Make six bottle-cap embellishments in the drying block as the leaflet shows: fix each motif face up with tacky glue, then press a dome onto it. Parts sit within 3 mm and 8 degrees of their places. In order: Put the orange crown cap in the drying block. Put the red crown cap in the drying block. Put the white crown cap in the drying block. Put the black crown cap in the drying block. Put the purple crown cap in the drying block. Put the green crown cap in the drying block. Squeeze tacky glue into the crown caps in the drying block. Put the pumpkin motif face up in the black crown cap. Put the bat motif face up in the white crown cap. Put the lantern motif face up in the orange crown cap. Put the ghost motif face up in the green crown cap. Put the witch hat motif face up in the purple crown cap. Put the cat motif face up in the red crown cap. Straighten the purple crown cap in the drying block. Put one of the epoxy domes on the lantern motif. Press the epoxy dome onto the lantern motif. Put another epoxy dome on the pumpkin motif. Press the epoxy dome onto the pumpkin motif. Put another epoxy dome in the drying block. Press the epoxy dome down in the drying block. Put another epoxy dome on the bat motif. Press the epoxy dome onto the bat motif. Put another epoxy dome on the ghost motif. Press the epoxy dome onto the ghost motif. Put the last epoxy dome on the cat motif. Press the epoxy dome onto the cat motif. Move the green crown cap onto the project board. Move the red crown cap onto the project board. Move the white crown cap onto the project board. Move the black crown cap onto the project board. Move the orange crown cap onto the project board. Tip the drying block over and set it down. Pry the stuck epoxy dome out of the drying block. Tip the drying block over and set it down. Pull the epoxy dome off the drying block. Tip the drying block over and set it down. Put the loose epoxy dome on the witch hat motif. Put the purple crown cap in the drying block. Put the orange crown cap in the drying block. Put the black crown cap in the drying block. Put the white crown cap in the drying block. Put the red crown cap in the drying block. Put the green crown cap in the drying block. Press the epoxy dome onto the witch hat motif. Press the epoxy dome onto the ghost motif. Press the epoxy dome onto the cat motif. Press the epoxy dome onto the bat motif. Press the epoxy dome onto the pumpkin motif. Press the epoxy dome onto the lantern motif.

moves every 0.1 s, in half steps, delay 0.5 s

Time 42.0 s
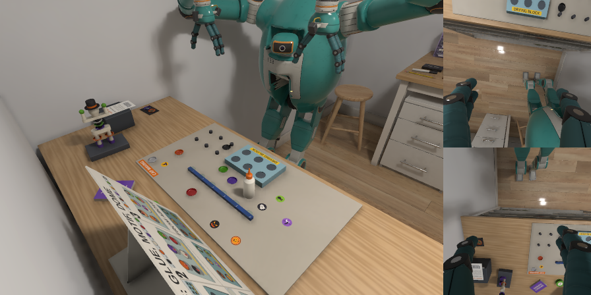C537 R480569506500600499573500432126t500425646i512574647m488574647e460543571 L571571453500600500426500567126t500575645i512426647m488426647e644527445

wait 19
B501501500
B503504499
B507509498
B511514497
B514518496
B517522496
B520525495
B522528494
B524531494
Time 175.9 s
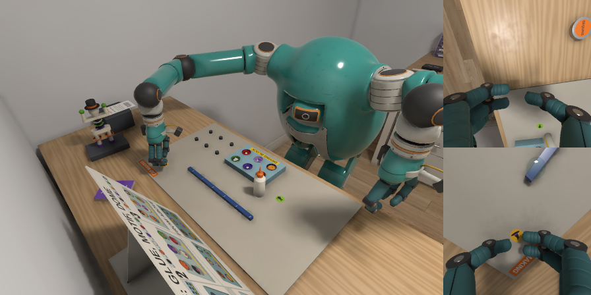C537 R444633416500600500488500401015t500483629i512515631m488516630e459583489 L582611340500600500412500452022t500520629i512481631m488481630e656559354

R500512500
R501524501501500499500i500503500
R501524501
R499516501
R500514500
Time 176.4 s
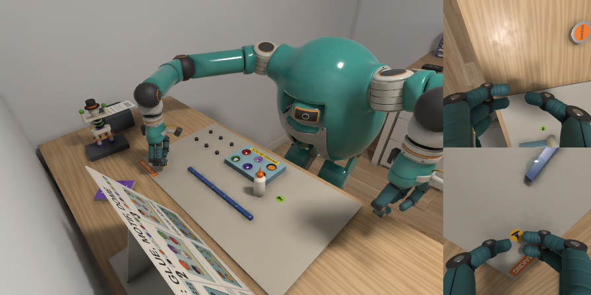C537 R444633416500600500488500401015t500483629i512515631m488516630e459583489 L583611339500600500412500453022t500520629i512481631m488481630e657559354

R500516500
R500512500
hold
Rm500501501
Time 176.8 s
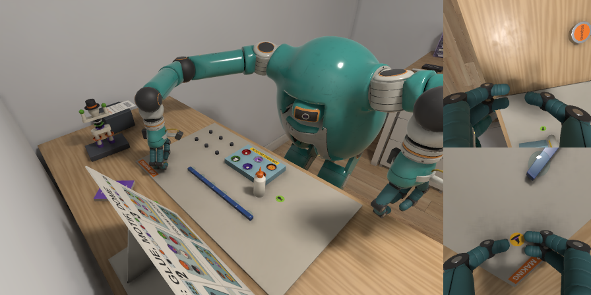C537 R444638416500600501488501401021t500480629i512518631m488518631e459585489 L583611339500600500412500453022t500520629i512481631m488481630e657559354

Ri500501501
Rt500505501i500497501m500497501
R501514501t500502500i500500501m500500501
R501520501t500504499i500498500m500498500
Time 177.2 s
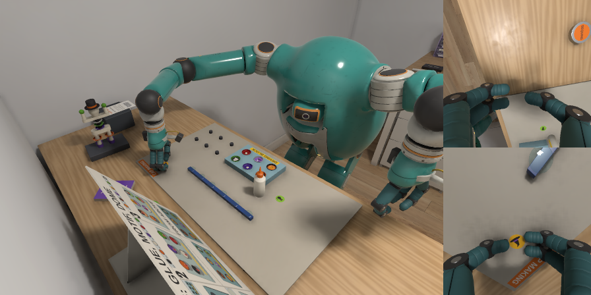C537 R444639416500600500488500401021t500480629i512518630m488518630e459585489 L584611339500600500412500453022t500520629i512481631m488481630e657559354

R500522503t500503499
R500522503i500498500
hold
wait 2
R500508503t500502500
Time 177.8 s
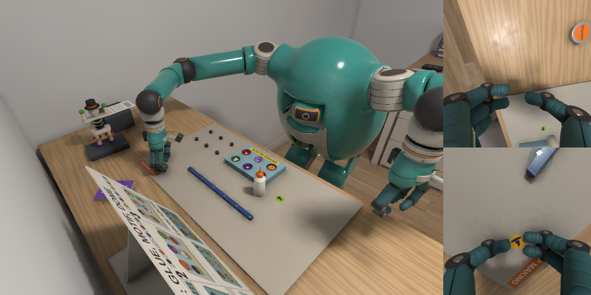C537 R444639416500600500488500401017t500482628i512517629m488517629e459586489 L584611339500600500412500453022t500520629i512481631m488481630e657559354

R500492503i500499501
R500474503t500501500
R503458500
R517454497500498500500i500498499
R535458495500496500500
R565474489501492501500e503484494
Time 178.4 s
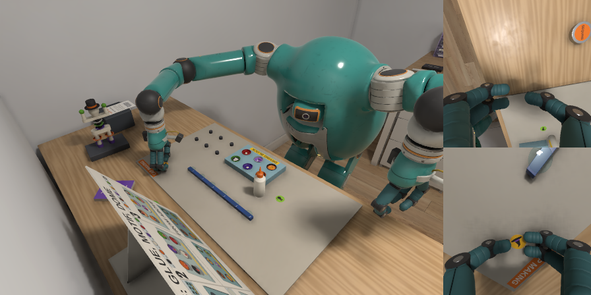C537 R444639416500600501488501401017t500483629i512517630m488517630e459586489 L583611339500600500412500453022t500520629i512481631m488481630e657560354

R593492483500488500500e504492484
R608498478500486500500e505500480
R613502479501484499500e508504471
R613500479500484497500
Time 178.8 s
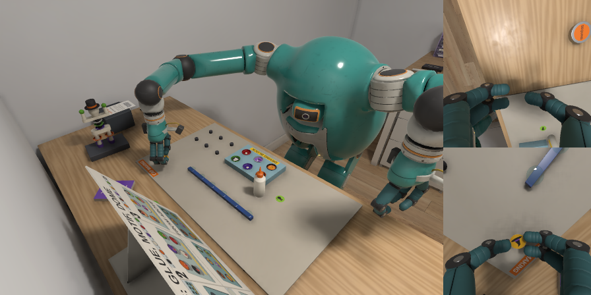C537 R448629416500600500490500401017t500483629i512517630m488517630e459582489 L583611339500600500412500453022t500520629i512481631m488481630e657559354

R613498479499486499500
R613500479500486500500
R613500479500486500500
R610500479500486497500
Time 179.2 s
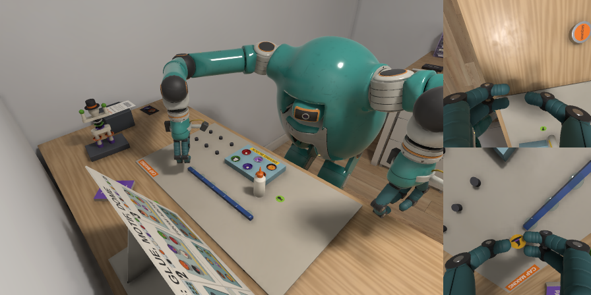C537 R470628411500600501500501400017t500483629i512517630m488517630e460581484 L583611339500600500412500453022t500520629i512481631m488481630e657560354

R601500480500486497500
R576500486499490499500
R548500493500494500500t500501500
R523500496
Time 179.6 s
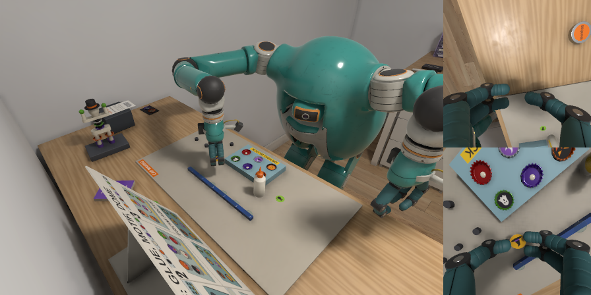C537 R495628407499600500511500401017t500483629i512517630m488517630e464582473 L583611339500600500412500453022t500520629i512481631m488481630e657559354

Ri500499500
R499500499499500499500
hold
R500502500500498500500
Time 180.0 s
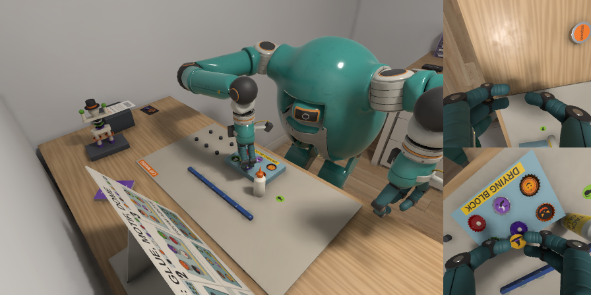C537 R512628403500600500519500402017t500483629i512517630m488517630e470582463 L583611339500600500412500453022t500520629i512481631m488481630e657559354

R500514503500492500500e499500501
R500524503499486499500
R499522501499490499500
R499514501500496500500
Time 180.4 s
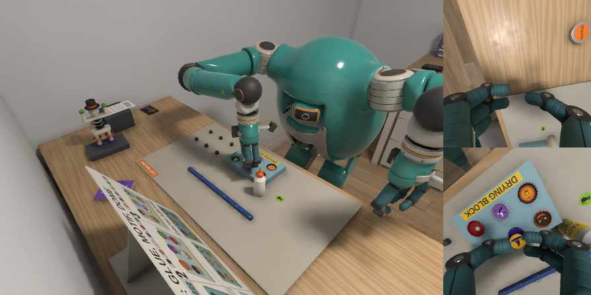C537 R513628403500600500519500402017t500482629i512517630m488517630e470582463 L583611339500600500412500453022t500520629i512481631m488481630e657559354

hold
hold
hold
hold
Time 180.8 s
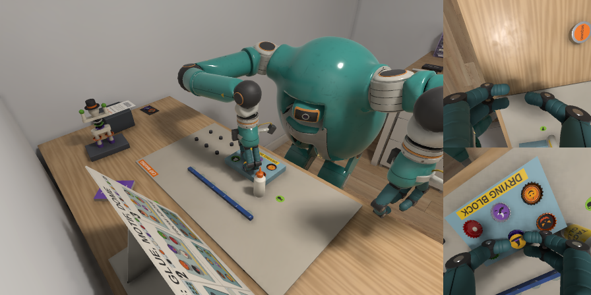C537 R513632403501600499526499403017t500482629i512517630m488517630e469584464 L583611339500600500412500453022t500520629i512481631m488481630e657560354

Rt500500501i500499500m500499500
Rt500498500i500502500m500502500
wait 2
Rt500499500
hold
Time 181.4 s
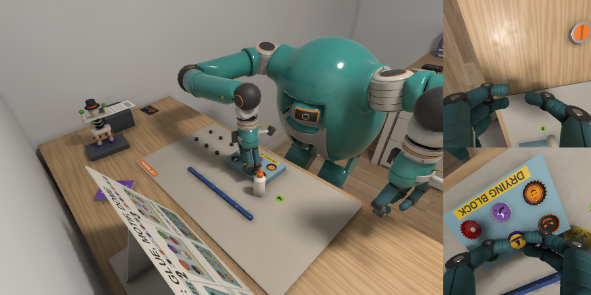C537 R513633404500600499526499404017t500482629i512517630m488517630e469584464 L583611339500600500412500453022t500520629i512481631m488481630e657560354

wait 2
R500498500
R500492500
R500484500
R500486500
R500492500
hold
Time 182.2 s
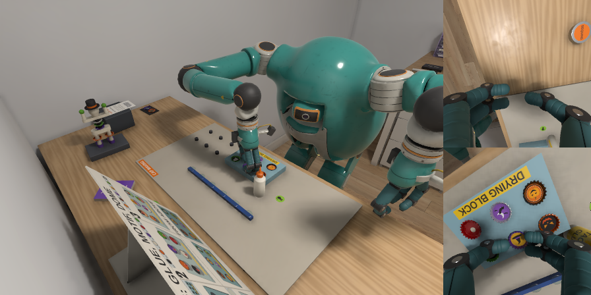C537 R513633404500600499526499404021t500480629i512518630m488518630e469584464 L583611339500600500412500453022t500520629i512481631m488481630e657560354

hold
hold
R514490491500496500500t500501500
R531478482500492500500t500502499i500499500m500499500
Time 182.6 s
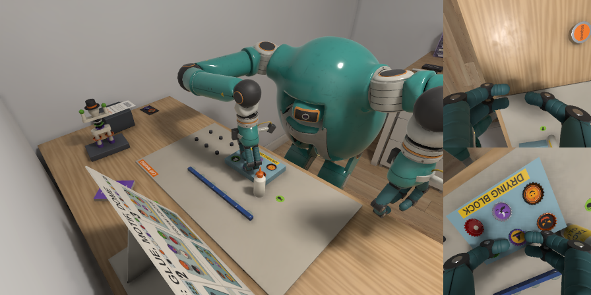C537 R513630404500600499526499404021t500480629i512519630m488518630e469583464 L583611339500600500412500453022t500520629i512481631m488481630e657560354

R553472467500484500500t500501500i500499500m500500501
R566476453500478500500t500501500m500499500
R567492437500474500500t500501500
R558512426500474500500i500499500
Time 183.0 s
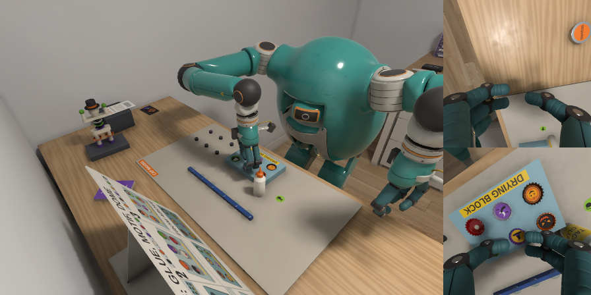C537 R514629403500600499527499404021t500480629i512519630m488518630e470582463 L583611339500600500412500453022t500520629i512481631m488481630e657560354

R543532417500474500500
R527542416497476500500
R513536433497482500500t500501500m500499500
R506524456497488500500
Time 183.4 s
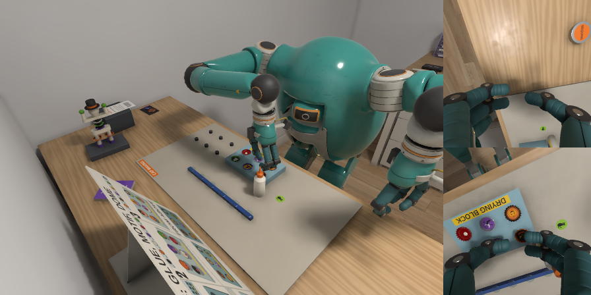C537 R527625393500600500542500409019t500482629i512518630m488518630e480579450 L583611339500600500412500453022t500520629i512481631m488481630e657560354

R501510479i500499500
R500502494m500498500
Rm500499500
R500500500500500500500t500501500i500499500
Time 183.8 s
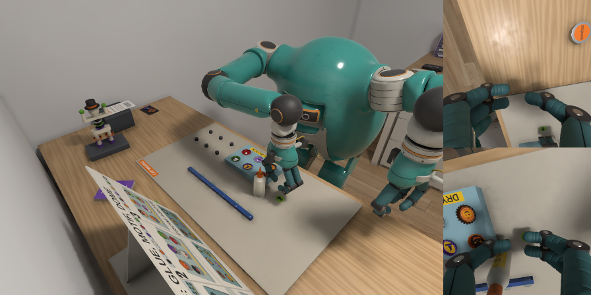C537 R534632376500600500557500418017t500483629i512517630m488518630e494582439 L583611339500600500412500453022t500520629i512481631m488481630e657560354

hold
Rt500500501
R500504500t500497500i500503500m500503500
R499516501501500501500e501500499
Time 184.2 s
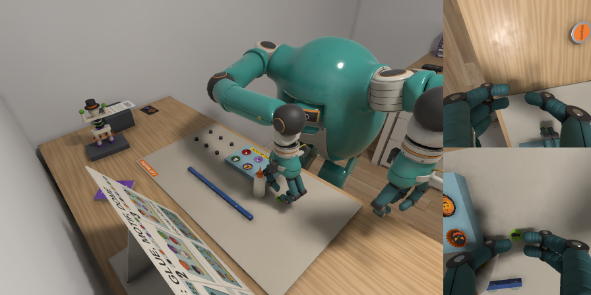C537 R534633373500600500559500419015t500483629i512516630m488516630e496583438 L583611339500600500412500453022t500520629i512481631m488481630e657560354

R499528501t500497500
R499524501501500501500
R499516501
R500514500
R500516500
